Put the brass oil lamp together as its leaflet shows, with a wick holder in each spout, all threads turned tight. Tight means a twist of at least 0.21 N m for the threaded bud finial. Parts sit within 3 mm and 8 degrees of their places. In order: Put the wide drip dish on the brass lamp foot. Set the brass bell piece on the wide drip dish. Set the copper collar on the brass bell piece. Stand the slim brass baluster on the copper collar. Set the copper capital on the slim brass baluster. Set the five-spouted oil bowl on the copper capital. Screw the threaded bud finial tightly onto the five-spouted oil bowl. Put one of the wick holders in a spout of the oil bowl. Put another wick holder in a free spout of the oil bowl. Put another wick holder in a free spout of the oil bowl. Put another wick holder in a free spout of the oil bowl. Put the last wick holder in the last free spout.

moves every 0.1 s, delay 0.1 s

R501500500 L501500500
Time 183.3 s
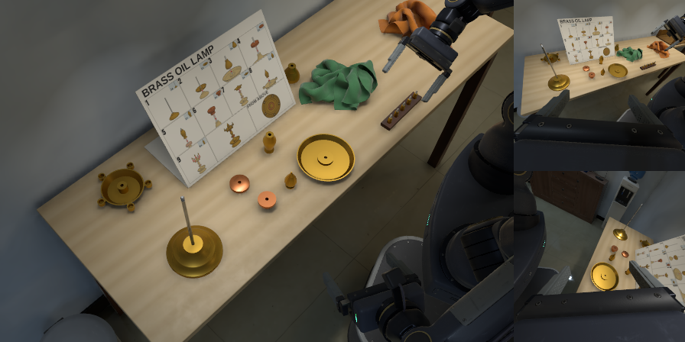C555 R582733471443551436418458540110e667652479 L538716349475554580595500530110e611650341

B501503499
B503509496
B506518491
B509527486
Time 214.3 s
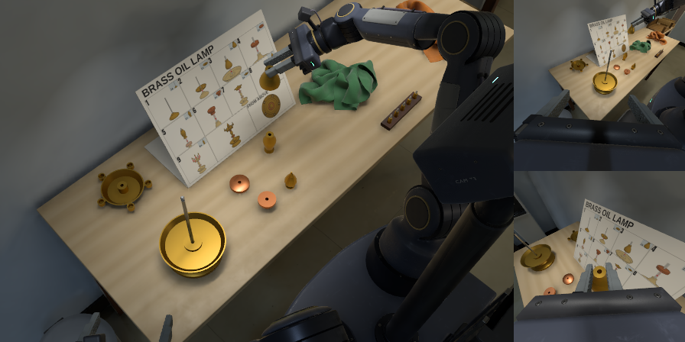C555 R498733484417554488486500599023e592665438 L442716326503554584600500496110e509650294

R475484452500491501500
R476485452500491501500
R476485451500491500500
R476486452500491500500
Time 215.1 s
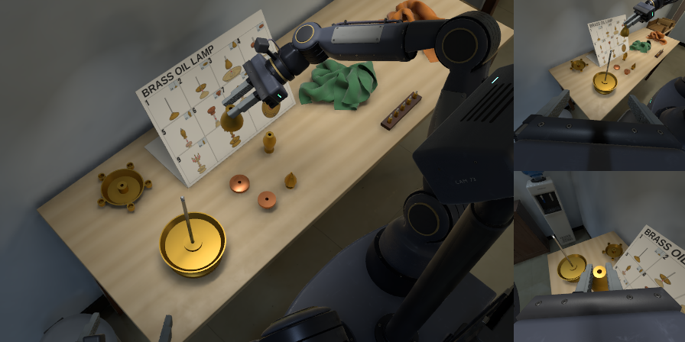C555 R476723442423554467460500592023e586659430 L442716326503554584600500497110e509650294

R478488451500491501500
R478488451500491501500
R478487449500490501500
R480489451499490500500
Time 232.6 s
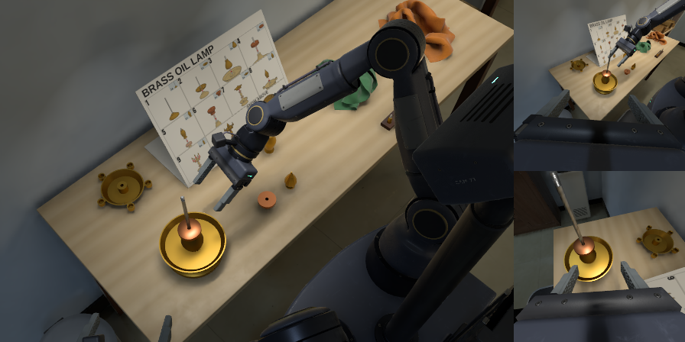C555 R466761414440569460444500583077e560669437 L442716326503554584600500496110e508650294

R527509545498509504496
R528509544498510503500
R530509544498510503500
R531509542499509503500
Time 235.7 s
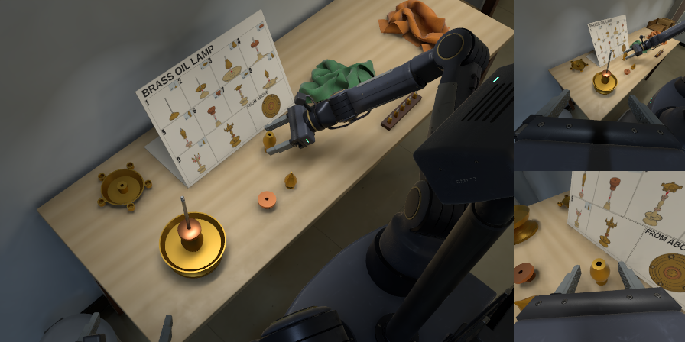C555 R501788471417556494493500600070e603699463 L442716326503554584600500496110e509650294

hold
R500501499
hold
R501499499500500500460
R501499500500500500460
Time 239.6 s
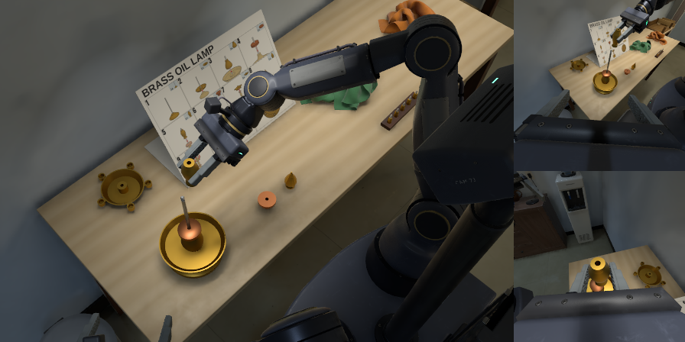C555 R457722400432556452442500581037e569659426 L442716326503554584600500497110e509650294

R495502486500494501500
R499505494499496501500
hold
hold
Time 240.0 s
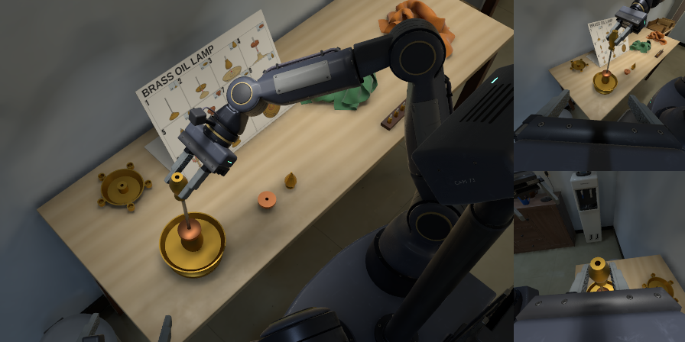C555 R453722392438556445433500575037e563661426 L442716326503554584600500496110e509650294

R502498500
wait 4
R502498501
hold
R502499500
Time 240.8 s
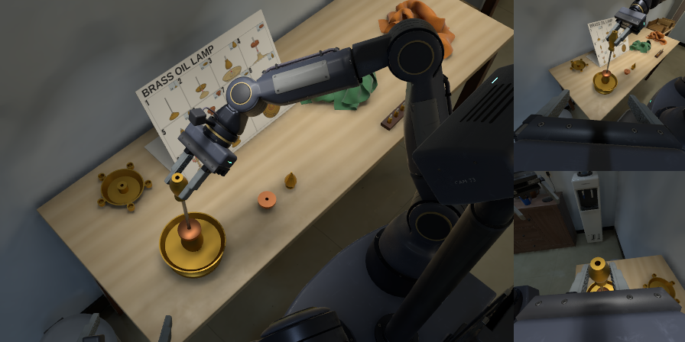C555 R453722392438556444433500574037e563661427 L442716326503554584600500496110e509650294

R502499500
hold
R502499500
R502500499
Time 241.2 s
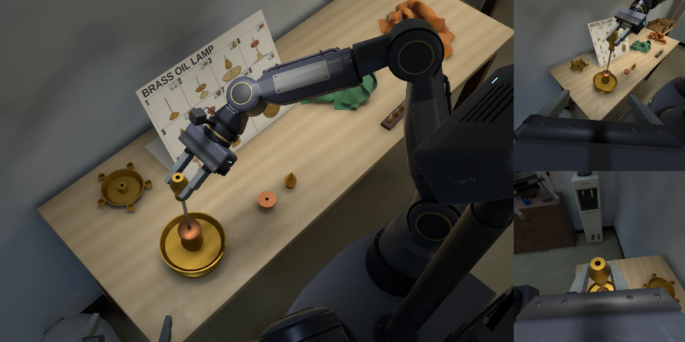C555 R453722392438556444433500574037e563661427 L442716326503554584600500496110e509650294

R502501499
R502502500
R502502500
R501502500
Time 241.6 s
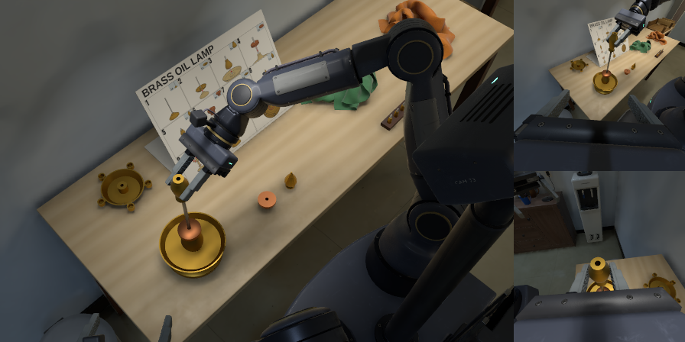C555 R453724392438556444433500574037e562661427 L442716326503554584600500496110e509650294

R501503500
R502503500
R502502500
hold
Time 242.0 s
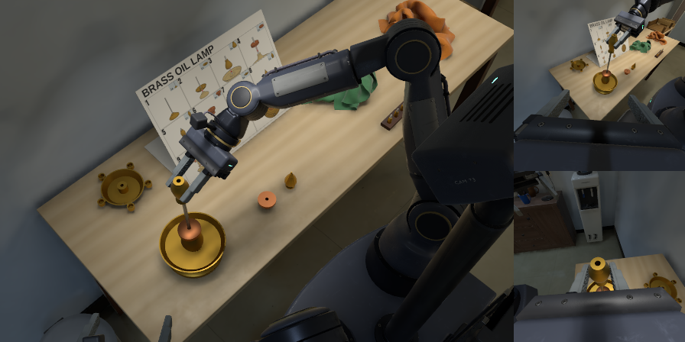C555 R453725392438556444433500574037e562662428 L442716326503554584600500496110e509650294

hold
hold
R502511500
R502525500
R501535500
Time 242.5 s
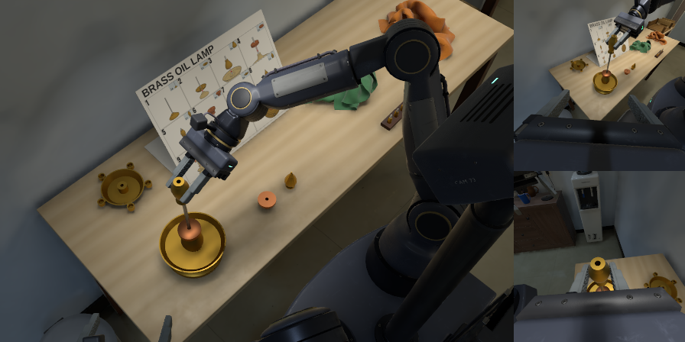C555 R453727392438556444433500574037e561662428 L442716326503554584600500496110e509650294

R502538500e487520519
R502541500e486523522
R502540500e485525521
R502533500e488522517
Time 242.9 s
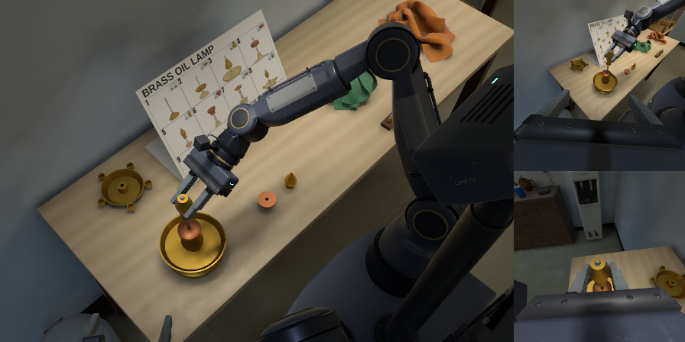C555 R453745392438556444433500574037e555671436 L442716326503554584600500496110e509650294

R502526500e491519513
R501515500e494512508
R501507500501500500531e497506504
R502503500e499503502
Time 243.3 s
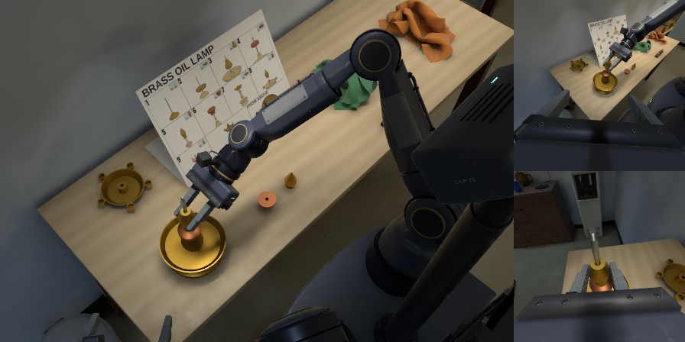C555 R453756392438555444433500574037e551678442 L442716326503554584600500497110e509650294

Re500501500
hold
hold
hold
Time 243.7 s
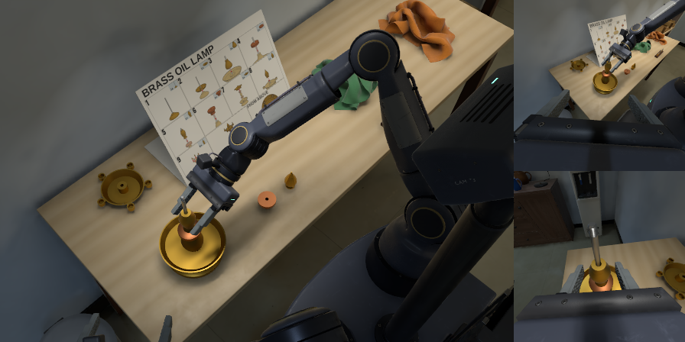C555 R453757392438556445433500574058e551679442 L442716326503554584600500497110e509650294

hold
hold
R508492506499500500500 L509505508500503500495
R516484513 L518513518500506500488
R523480519500503500500 L528519526500507500500
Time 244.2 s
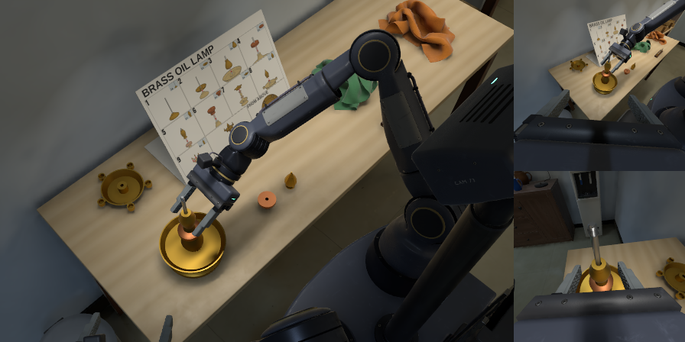C555 R454757392438556445433500574068e553678443 L442716326503554584600500496110e509650294

R527481522502507498500 L534523530500507500484
R535483524503511496500 L535524533500506500500
R542485527504513494500 L533525535500505500496
R547487528504514493500 L531525537500505501500
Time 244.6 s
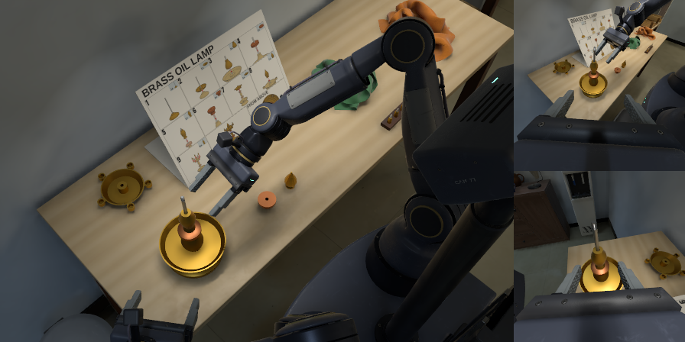C555 R466748402435559452441500581068e567668439 L456727340513554583599499485094e512650292

R547489527504513494500 L528525537500505501497
R548489527503512495500 L527526538500504500500
R549489526502512495500 L526525539500504500497
R549489525501512496500 L524525540499504500500
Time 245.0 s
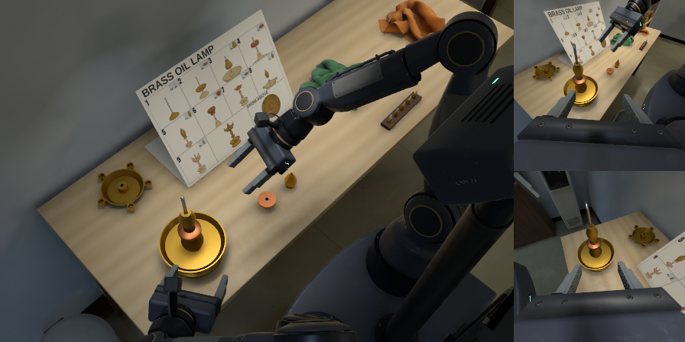C555 R486743414432566468458500591068e588657426 L468738356519554582598500478087e510650291

R548490524501511498500 L522525539499504500500
R549490524500511499500 L522526541500504500500
R548490523500511500500 L520525541500503501497
R548490523500511502500 L519525541499503501500
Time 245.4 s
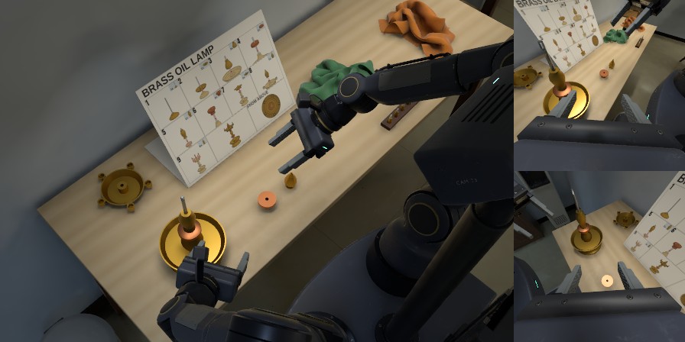C555 R507739425430569482475500597068e606652409 L479749374524554580596500471084e493652296

R548489522500511503503 L519526541499504500500
R550489523499511504500 L519527543499504500500
R549489523499511504500 L518526543500504501500
R548489521500511505500 L516526542500503501500
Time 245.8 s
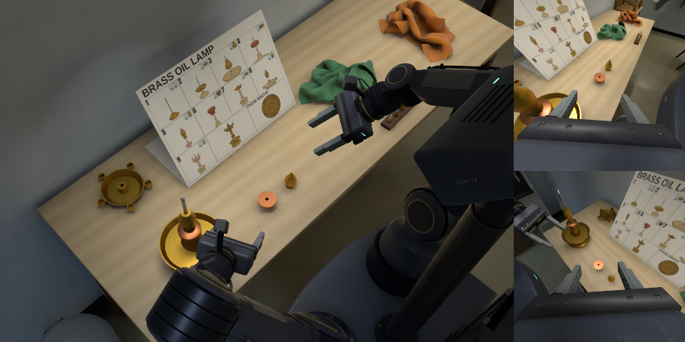C555 R528734435425565494492500600068e616652390 L487761392529556578594499465081e472659311

R549488520500511506500 L516528544499503501497
R543490517500510505500 L516528544499504501500
R534492514500509504500 L515527543499504501500
R521494508501506502500 L511524534500503500500
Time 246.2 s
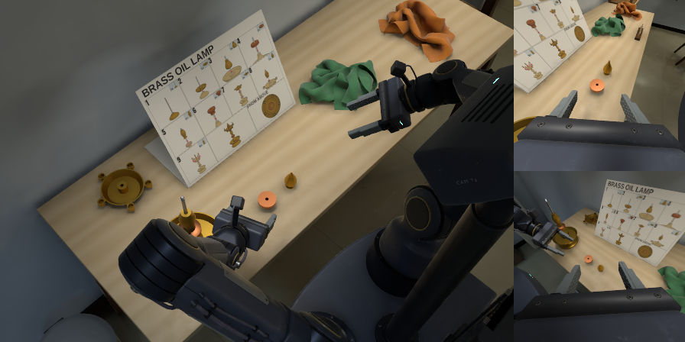C555 R548729443420559506508500600071e617653377 L495773410533557575591500459081e460670334

R512496504501503501500 L508520527500503500500
R505498500500501500500 L505513517
L503508510500501501500
L502504505
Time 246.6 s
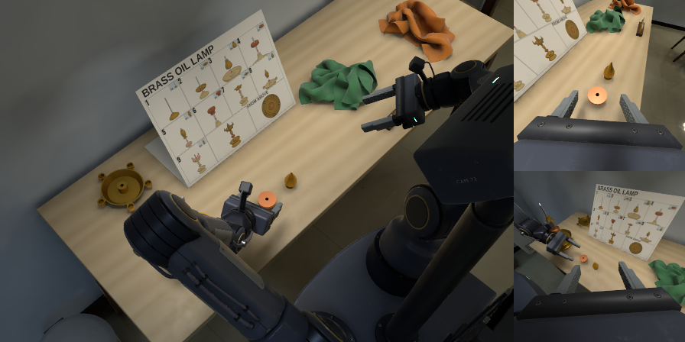C555 R554728446419557511514500599071e617653374 L499782422537558573589499455078e458678349

L501502502
hold
L500500500
hold
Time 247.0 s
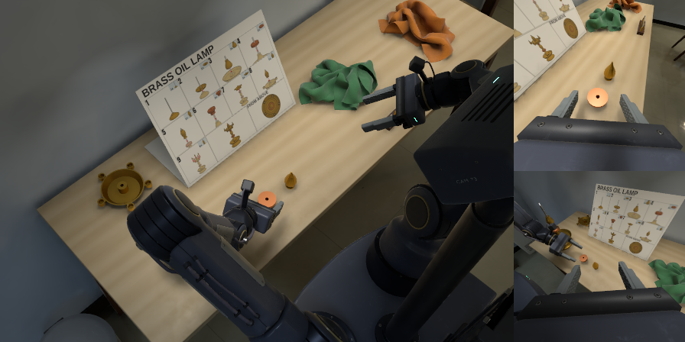C555 R554728445419557511514500599071e617653374 L499783424537558573589500455078e458679351

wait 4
R500500498 L500499498
hold
hold
hold
L503507504
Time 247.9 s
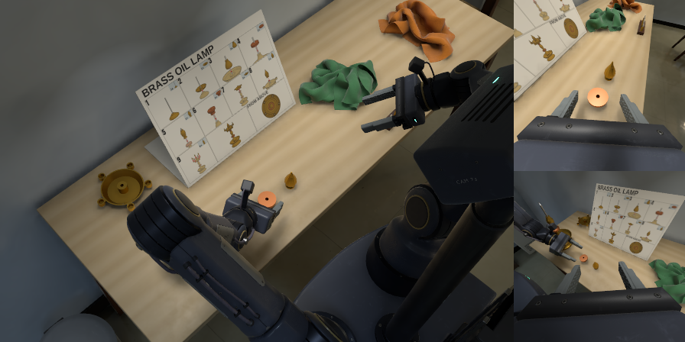C555 R554728445419557511514500599071e617653374 L499783424536558573589500455078e458679351

L505515509
L505519511
L505518510
L504513507
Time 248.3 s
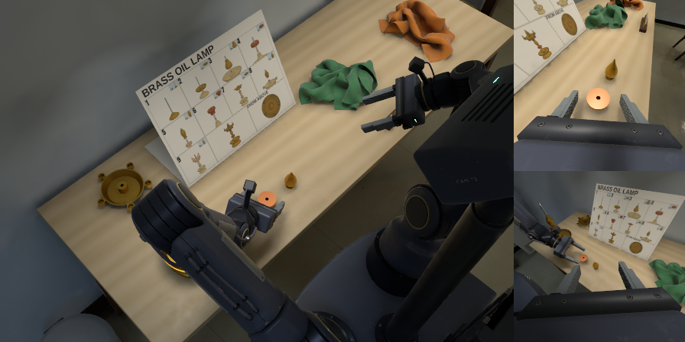C555 R554728445419557511514500599071e617653374 L501788426536558573589500455078e459684358

L502508504
L501504501
L501501500
hold
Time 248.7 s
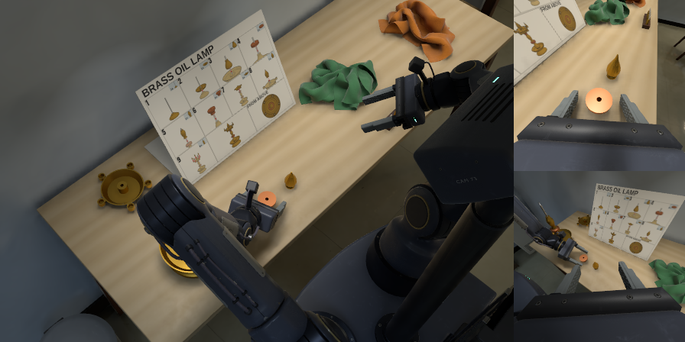C555 R554728445419557511514500599071e617653373 L502793429537558573589500455078e459688362

L501499499500501499460
L501499499500501499460
L500499499500500500460
hold
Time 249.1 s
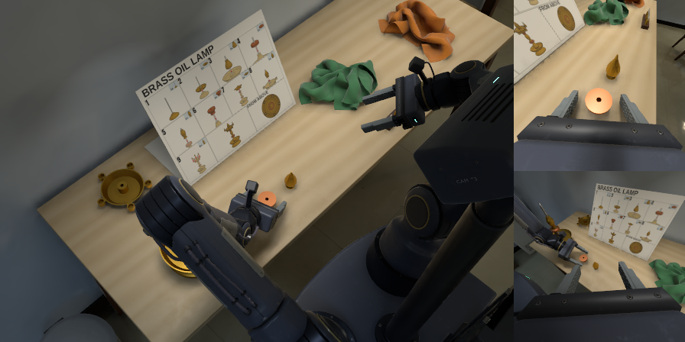C555 R554728445419557511514500599071e617653374 L502793430538558572589499454078e458688362

hold
L500500499501500500460
L500500499501500500460
L500500499500500500490
